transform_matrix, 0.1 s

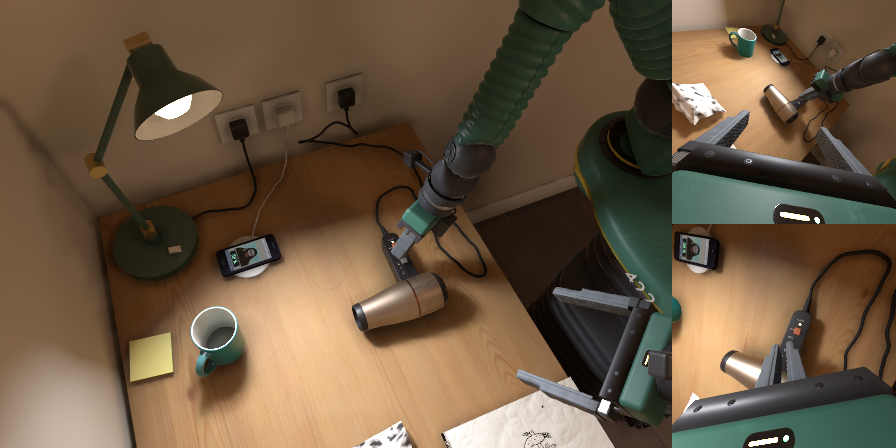R 457 -264 81, 31 -3 -95, -86 -43 -27, 10. L 411 14 279, 31 -67 -68, -79 -57 21, 110. Base. Camera 739 98 908, -20 -48 -86, -92 40 -1
right matrix: 0.405 -0.861 0.309 0.457 -0.901 -0.434 -0.029 -0.264 0.159 -0.266 -0.951 0.081; gripper: 0.010
left matrix: 0.530 -0.791 0.307 0.411 -0.469 -0.575 -0.671 0.014 0.707 0.212 -0.675 0.279; gripper: 0.110
base: 0.000 0.000 0.000

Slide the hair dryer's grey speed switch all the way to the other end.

right matrix: 0.406 -0.859 0.311 0.445 -0.899 -0.436 -0.031 -0.262 0.162 -0.268 -0.950 0.119; gripper: 0.041
left matrix: 0.529 -0.791 0.308 0.410 -0.469 -0.575 -0.671 0.015 0.707 0.211 -0.675 0.279
